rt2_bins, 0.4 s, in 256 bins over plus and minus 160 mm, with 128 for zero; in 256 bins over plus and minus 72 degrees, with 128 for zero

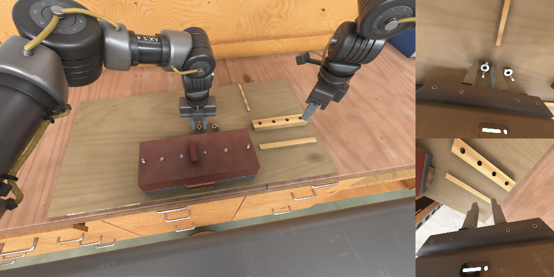R 434 -362 146, 0 0 -100, 71 -70 0, 29. L 521 -45 35, 0 0 -100, -10 -99 0, 29. Base. Head -9 57. Camera 120 -12 564, 54 -9 -84, -16 -99 0

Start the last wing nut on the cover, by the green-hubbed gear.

0 128 128 128 128 128 128 188 128 128 131 128 128 128 255 128 128 128 128 128
